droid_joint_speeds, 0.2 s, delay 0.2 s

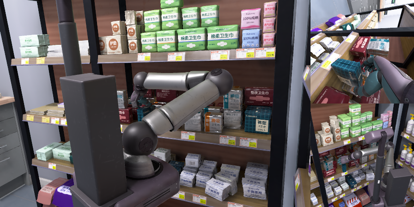R joints 17 66 102 118 -107 55 -3, 397 382 997, 71 12 -69, -24 97 -7, 64, tips 15 7 125, 21 86 125, 4 86 125, -12 87 122, -28 89 109. Torso joints 606. Base. Camera -391 -607 1330, 64 73 -25, 74 -67 -7

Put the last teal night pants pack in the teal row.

[0.19, 0.30, 0.16, -0.11, 0.39, -0.17, -0.17, 0.28, 0.000, 0.000, 0.000, 0.000, 0.000, 0.000, 0.000, 0.000, 0.000, 0.000, 0.000, 0.000, 0.005, -0.005, 0.002, -0.001, 0.000, 0.000, 0.00]
